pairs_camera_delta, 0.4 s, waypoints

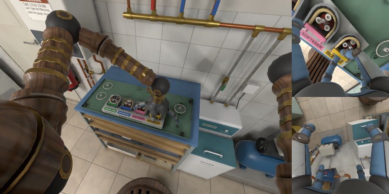R 821 181 438, 0 66 75, -25 -72 64, 195, tips 0 -110 179, 109 0 179, 0 109 179, -109 0 179. L 58 113 755, -2 56 83, 33 -78 54, 7, tips 0 13 179, 134 0 164, 0 -14 179, -135 0 164. Base. Camera 709, 0 -66 -75

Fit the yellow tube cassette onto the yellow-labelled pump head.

R: position x=+0 y=+0 z=+0 rotation rx=+0.0 ry=+0.1 rz=-0.1 middle middle_x=+0 middle_y=+0 middle_z=+0 | L: position x=-1 y=+7 z=+5 rotation rx=-0.1 ry=-0.2 rz=+0.1 grip=-7 thumb thumb_x=+0 thumb_y=-20 thumb_z=-12 index index_x=+6 index_y=+0 index_z=-4 middle middle_x=+0 middle_y=+23 middle_z=-14 ring ring_x=-5 ring_y=+0 ring_z=-4 | base forward=+0 left=+0 turn_left=+0.0
